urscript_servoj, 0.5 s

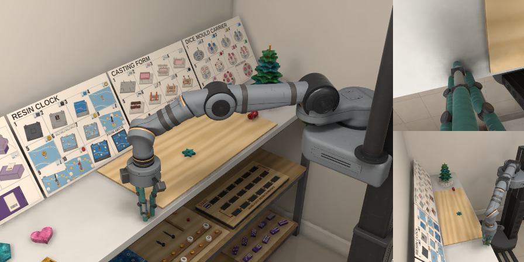R joints -60 13 83 39 -19 69 -1, 481 509 15, 0 0 -100, 49 -87 0, 21. Torso joints 901. Base. Camera -412 1376 1075, 53 -67 -52, -78 -63 1
servoj([-1.0524, 0.2280, 1.4410, 0.6745, -0.3288, 1.2079, -0.0241])
rq_move(214)
set_torso([0.901])
set_base([0.000, 0.000, 0.0000])

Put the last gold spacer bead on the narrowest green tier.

servoj([-1.1165, 0.3571, 1.2630, 0.9315, -0.2969, 1.1115, -0.0585])
rq_move(224)
